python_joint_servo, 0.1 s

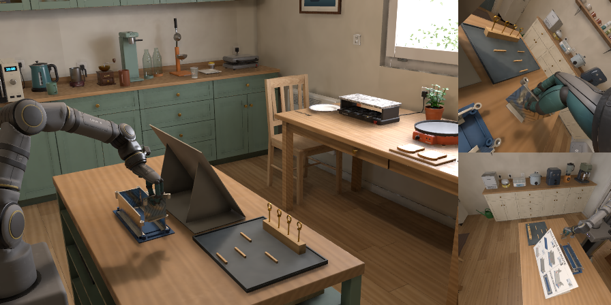R joints -56 32 -31 91 -26 69 109, 485 127 146, 2 -5 -100, 34 -94 5, 0, tips 13 31 105, 18 44 105, 3 43 106. Torso joints 578. Base. Camera 66 -1125 716, 45 84 -31, 87 -48 -4
arm.servo_j([-0.970, 0.554, -0.543, 1.596, -0.447, 1.202, 1.902])
arm.gripper.move(0.000)
arm.move_thumb(0.013, 0.031, 0.105)
arm.move_index(0.018, 0.044, 0.105)
arm.move_middle(0.003, 0.043, 0.106)
torso.move(0.578)
base.move(0.000, 0.000, 0.000)

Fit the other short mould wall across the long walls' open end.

arm.servo_j([-0.898, 0.821, -0.497, 1.125, -0.260, 1.579, 1.993])
arm.move_thumb(0.013, 0.037, 0.103)
arm.move_index(0.018, 0.042, 0.105)
arm.move_middle(0.003, 0.039, 0.104)
